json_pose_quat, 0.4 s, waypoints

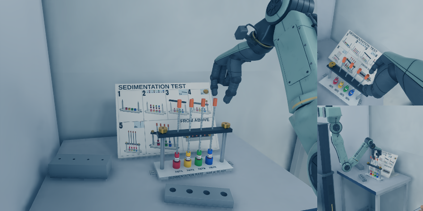R 530 -125 263, 12 8 -99, 99 -9 11, 25, tips 19 26 149, 20 88 150, 8 52 90, -14 48 80. Base. Camera 57 292 394, 88 -39 -27, -40 -92 2
{"arm": {"position": [0.530, -0.125, 0.263], "rotation": [0.011, 0.736, 0.673, 0.071], "gripper": 0.025, "thumb": [0.019, 0.026, 0.149], "index": [0.020, 0.088, 0.150], "middle": [0.008, 0.052, 0.090], "ring": [-0.014, 0.048, 0.080]}, "base": [0.000, 0.000, 0.000]}

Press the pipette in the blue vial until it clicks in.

{"arm": {"position": [0.530, -0.125, 0.308], "rotation": [0.042, 0.733, 0.672, 0.098], "gripper": 0.034, "thumb": [0.019, 0.020, 0.148], "index": [0.020, 0.094, 0.150], "middle": [0.008, 0.052, 0.089]}}
